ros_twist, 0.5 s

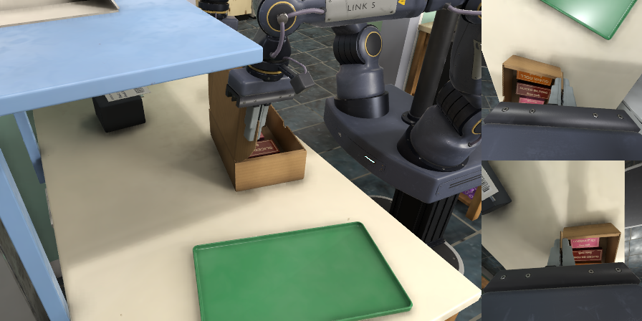R 536 -157 166, 14 7 -99, -97 19 -12, 2. L 566 155 164, 13 -10 -99, 99 12 12, 2. Base. Camera 830 719 542, -32 -75 -58, -92 40 -1

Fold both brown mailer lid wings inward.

right_twist: {linear: {x: -0.052, y: 0.036, z: -0.009}, angular: {x: 0.15, y: -0.02, z: -1.35}}
right_gripper: {position: 0.000}
left_twist: {linear: {x: -0.050, y: -0.027, z: -0.007}, angular: {x: -0.14, y: 0.02, z: 1.20}}
left_gripper: {position: 0.000}
cmd_vel: {linear: {x: 0.000, y: 0.000}, angular: {z: 0.000}}
